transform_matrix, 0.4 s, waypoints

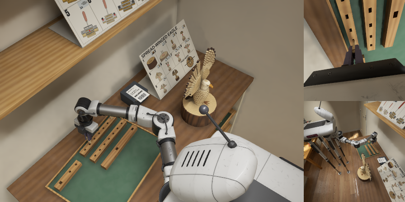R 823 -97 945, -1 12 -99, -100 -10 0, 6. Base. Camera 82 341 2209, 39 -50 -78, -80 -60 -1
matrix: 0.098 -0.995 -0.008 0.823 -0.988 -0.098 0.117 -0.097 -0.117 -0.003 -0.993 0.945; gripper: 0.006
base: 0.000 0.000 0.000

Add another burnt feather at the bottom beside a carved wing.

matrix: 0.078 -0.997 0.005 0.719 -0.955 -0.076 -0.286 -0.202 0.286 0.018 -0.958 1.003; gripper: 0.000
